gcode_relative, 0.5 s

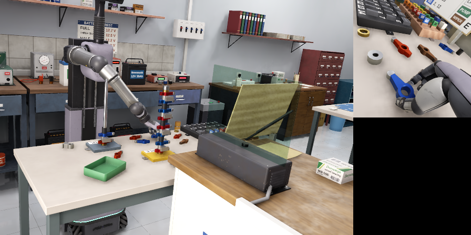R 496 167 17, -24 29 -93, 77 64 0, 15, tips 13 17 104, 13 53 105, 5 36 60, -8 34 53. Base. Camera 1908 -793 586, -76 59 -26, 59 80 10

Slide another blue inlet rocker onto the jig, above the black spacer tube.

G91 G1 X15.5 Y-36.1 Z87.5 A0.0 B0.0 C0.0 S0.1
M100 (middle) 0.1 0.3 -4.4
M100 (ring) 0.0 0.0 -2.8
